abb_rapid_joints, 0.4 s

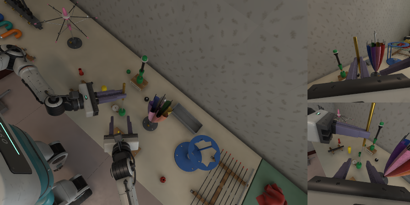R joints 51 59 -77 126 43 -30 22, 445 -54 182, 47 69 -55, 83 -56 0, 60. L joints 41 33 -79 127 -29 -69 77, 506 16 258, 93 -32 -17, -33 -95 0, 10. Torso joints 387. Base. Camera 302 -236 935, 39 19 -90, 75 -63 19
T_ROB_R: MoveAbsJ [50.6,59.2,-77.2,126.4,43.2,-29.7,21.9], vmax, fine, tool0;
T_ROB_R: g_MoveTo 59.6;
T_ROB_L: MoveAbsJ [41.5,33.4,-79.4,126.9,-28.7,-69.5,76.8], vmax, fine, tool0;
T_ROB_L: g_MoveTo 9.8;
Set_torso [387.4];
Set_base [0.0,0.0,0.0];

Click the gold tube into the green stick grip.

T_ROB_R: MoveAbsJ [50.5,59.2,-77.2,126.4,43.1,-29.6,22.0], vmax, fine, tool0;
T_ROB_L: MoveAbsJ [37.4,33.4,-82.8,119.9,-37.3,-64.7,83.7], vmax, fine, tool0;
T_ROB_L: g_MoveTo 0.3;
Set_torso [388.3];
